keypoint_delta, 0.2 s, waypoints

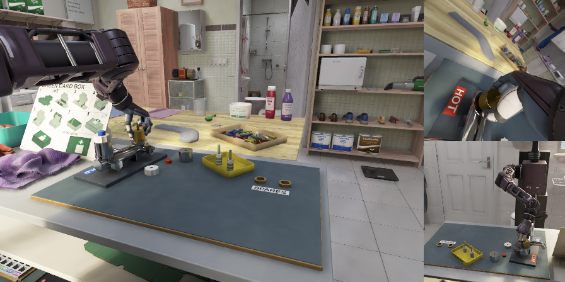R -255 244 876, -1 100 0, 71 0 71, 36, tips 13 14 105, 20 62 105, 5 63 105, -8 35 50, -18 34 45. Base. Camera 1155, 0 30 95, 100 1 0

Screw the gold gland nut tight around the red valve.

R498499500504500521498499479t500502500i500499500m500499500r500500500l500500500 B500500500
